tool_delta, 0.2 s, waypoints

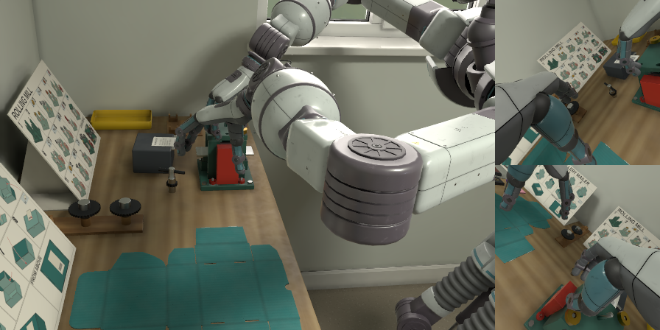R -23 585 1302, -3 100 -2, -89 -4 -46, 39, tips 25 31 153, 34 90 154, 9 90 154. L -52 558 1091, -12 99 5, 92 13 -36, 119, tips 21 13 152, 34 -129 154, 9 -130 155. Base. Camera 758, 2 47 88, 100 -5 0

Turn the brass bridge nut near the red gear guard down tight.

R483499500500500500506t496494500i500500500m500499500 L500500500t500500501i500499500m500500500 B500500500
